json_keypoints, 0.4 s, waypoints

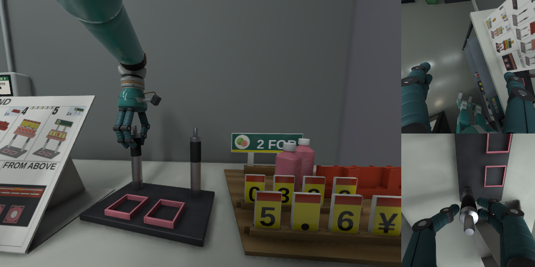R 579 -211 160, 0 1 -100, -54 84 1, 31, tips 0 -24 146, 12 23 147, -12 24 147. L 390 323 375, 50 1 -86, 30 -94 17, 126, tips 0 75 145, 12 -74 147, -12 -74 147. Base. Head -46 6. Camera 172 -66 225, 69 -71 -11, -72 -70 0
{"right": {"points": [579.7, -212.3, 280.0, 592.8, -232.4, 159.8, 565.7, -189.7, 160.3], "thumb": [0.0, -24.2, 145.7], "index": [11.5, 23.4, 146.5], "middle": [-11.5, 23.6, 146.8]}, "left": {"points": [329.7, 321.7, 478.7, 412.5, 254.4, 387.2, 368.0, 391.5, 362.9], "thumb": [0.0, 75.1, 145.4], "index": [11.5, -74.0, 146.6], "middle": [-11.5, -74.0, 146.6]}, "base": [0.0, 0.0, 0.000], "head": [-0.798, 0.106]}

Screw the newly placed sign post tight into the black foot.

{"right": {"points": [579.4, -211.1, 280.6, 604.2, -213.6, 160.6, 554.0, -208.1, 160.7], "thumb": [0.0, -23.8, 145.7], "index": [11.5, 22.9, 146.4], "middle": [-11.5, 22.8, 146.8]}, "left": {"points": [330.0, 320.8, 478.4, 412.7, 253.9, 386.5, 368.1, 391.0, 362.8]}, "base": [-0.1, -0.1, 0.000], "head": [-0.796, 0.106]}
